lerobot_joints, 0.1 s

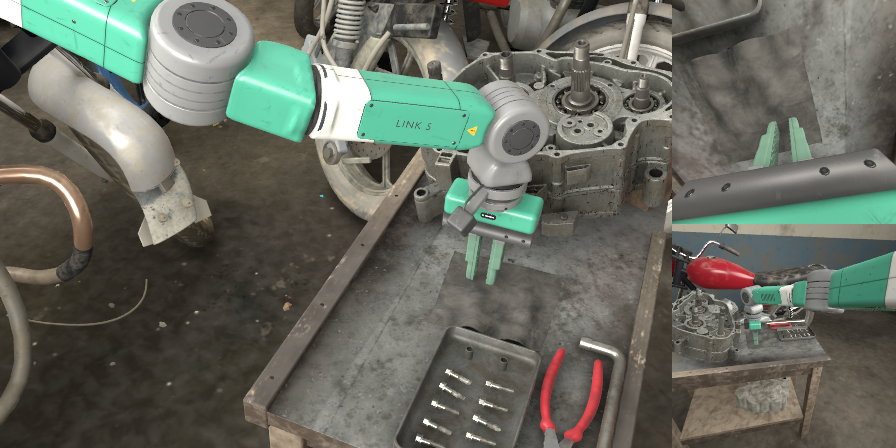R joints 0 67 -82 37 70 -77 -53, 615 212 674, 0 0 -100, -100 0 0, 16. Torso joints 49. Base. Camera 735 -527 1307, -32 72 -61, 91 41 0
{"j1.pos": 0.1, "j2.pos": 67.3, "j3.pos": -82.0, "j4.pos": 36.8, "j5.pos": 70.1, "j6.pos": -76.6, "j7.pos": -52.7, "grip.pos": 14, "t1.pos": 48.5, "forward.pos": 0.0, "left.pos": 0.0, "turn_left.pos": 0.0}

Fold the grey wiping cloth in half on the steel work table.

{"j1.pos": 5.0, "j2.pos": 67.8, "j3.pos": -82.3, "j4.pos": 44.6, "j5.pos": 69.1, "j6.pos": -79.2, "j7.pos": -50.4, "grip.pos": 14, "t1.pos": 48.4, "forward.pos": 0.0, "left.pos": 0.0, "turn_left.pos": 0.0}
